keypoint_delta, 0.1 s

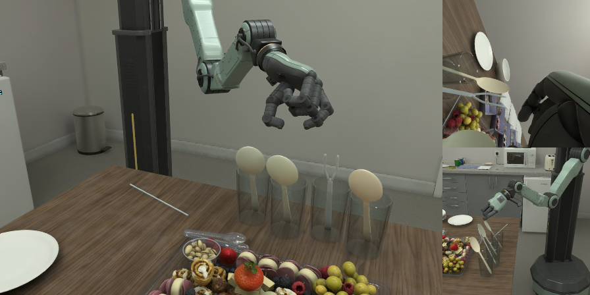R 141 235 715, -24 72 -65, 85 -17 -50, 23, tips 22 27 129, 22 86 131, 8 52 89, -13 48 79. Camera 490, 0 36 93, 100 -1 0

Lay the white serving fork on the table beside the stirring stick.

R530497482509490482507495496t500500500i500500500m500500500r500500500
